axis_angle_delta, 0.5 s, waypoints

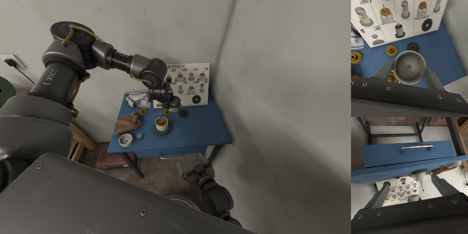R 346 19 870, 67 57 -47, -65 76 0, 110. L 580 185 984, 54 -7 -84, -13 -99 0, 76. Base. Head 18 50. Camera 124 24 1455, 61 20 -77, 31 -95 0

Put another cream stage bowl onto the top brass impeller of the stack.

right position: 0.0 0.0 0.0
left position: -5.6 6.0 -0.8; rotation: 0.04 -0.02 1.00 4.7; gripper: 7.1
base: 0.0 0.0 0.0
